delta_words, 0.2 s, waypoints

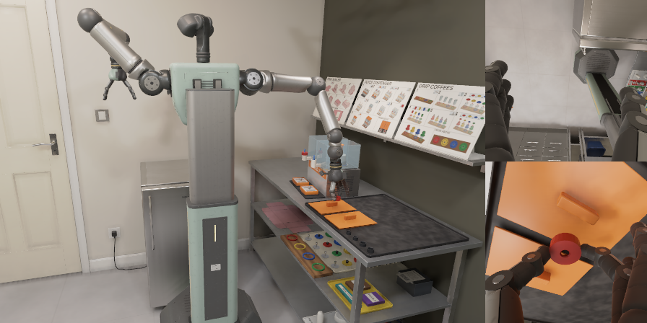R 493 642 1629, 10 99 -9, 64 0 77, 32, tips 0 -27 145, 23 79 145, 0 23 146, -23 79 145. L -658 165 1840, 0 100 0, 96 0 27, 126, tips 0 76 145, 23 -74 147, 0 -74 147, -23 -74 147. Base. Camera 728, 0 27 96, 100 -1 0

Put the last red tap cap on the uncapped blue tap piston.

R left 1 up 3 near 1 ccw 1 close 14t500511497i500500500m500484495r500500500 L right 2 up 1 near 2 tipaway 0 B500500500
